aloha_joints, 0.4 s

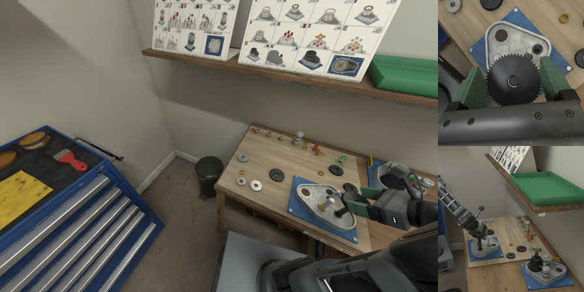R joints 58 -2 126 45 76 56, 326 -179 966, 48 52 -71, 73 -68 0, 75. Torso joints 379. Base. Camera 17 188 1408, 67 19 -72, 28 -96 0
[1.006, -0.027, 2.193, 0.783, 1.322, 0.975, 0.80, 0.379, 0.000, 0.000, 0.000]

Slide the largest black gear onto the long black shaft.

[1.009, 0.051, 2.248, 0.811, 1.230, 0.874, 0.70, 0.380, 0.000, 0.000, 0.000]
